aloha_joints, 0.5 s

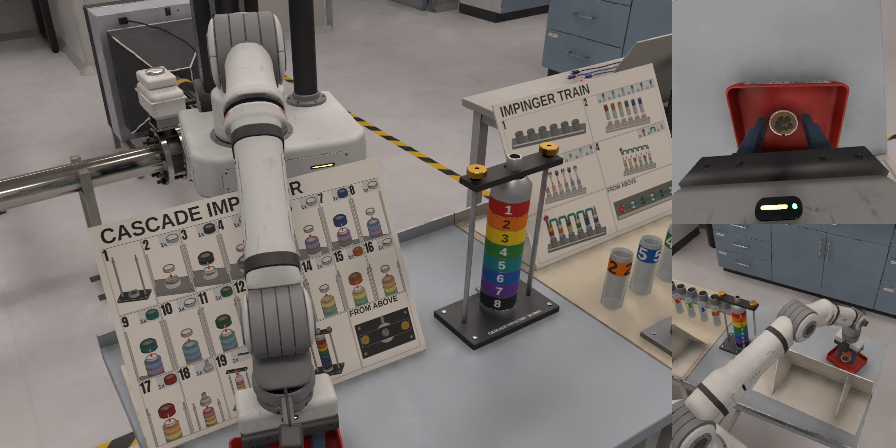R joints 8 69 59 0 52 -5, 758 -100 21, 1 0 -100, -6 -100 0, 52. Torso joints 542. Base. Camera 1304 -193 683, -83 24 -51, 30 95 -3
[0.143, 1.204, 1.024, 0.003, 0.902, -0.088, 0.47, 0.542, 0.000, 0.000, 0.000]

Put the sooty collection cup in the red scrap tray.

[0.143, 1.184, 1.038, 0.003, 0.908, -0.088, 0.50, 0.543, 0.000, 0.000, 0.000]
